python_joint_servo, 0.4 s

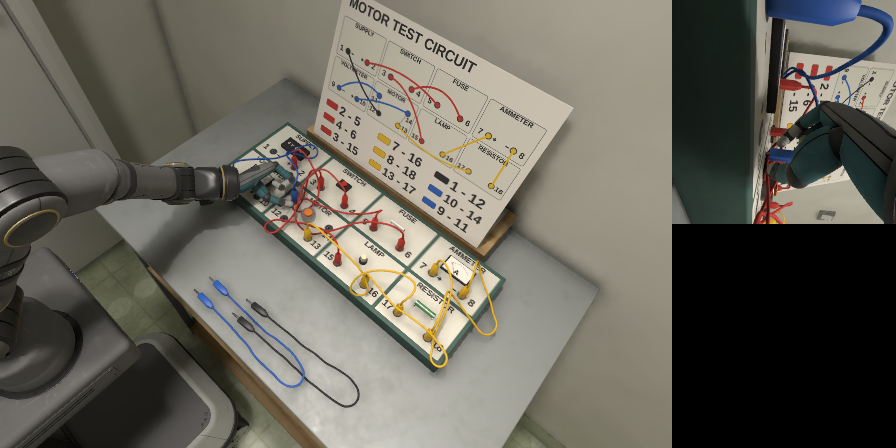R joints 35 30 39 122 -138 58 91, 559 -111 48, 32 -75 -58, 94 16 31, 12, tips 8 23 103, 13 57 105, 6 38 55. Torso joints 427. Base. Camera 219 -493 744, 42 33 -84, 67 -74 4
arm.servo_j([0.614, 0.524, 0.681, 2.134, -2.413, 1.005, 1.587])
arm.gripper.move(0.012)
arm.move_thumb(0.008, 0.023, 0.103)
arm.move_index(0.013, 0.057, 0.105)
arm.move_middle(0.006, 0.038, 0.055)
torso.move(0.427)
base.move(0.000, 0.000, 0.000)

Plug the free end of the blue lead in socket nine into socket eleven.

arm.servo_j([0.600, 0.522, 0.690, 2.137, -2.410, 1.033, 1.600])
arm.gripper.move(0.013)
arm.move_thumb(0.012, 0.022, 0.104)
arm.move_middle(0.005, 0.037, 0.062)
